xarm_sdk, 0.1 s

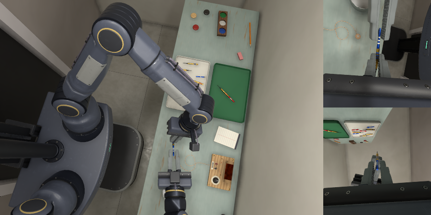R 437 90 189, -20 92 -35, -98 -22 -1, 13. L 429 143 179, -24 -38 -89, -95 -9 29, 6. Camera 395 73 982, -5 22 -98, 98 21 0
right.set_servo_cartesian([437.2, 89.8, 188.7, -177.6, 69.7, -75.3])
right.set_gripper_position(100)
left.set_servo_cartesian([428.8, 142.6, 179.0, 161.9, -20.0, -78.0])
left.set_gripper_position(44)

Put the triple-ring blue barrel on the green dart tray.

right.set_servo_cartesian([436.7, 89.2, 188.7, -133.5, 60.3, -27.5])
left.set_servo_cartesian([429.2, 142.9, 178.3, 159.2, -20.0, -77.9])
left.set_gripper_position(0)
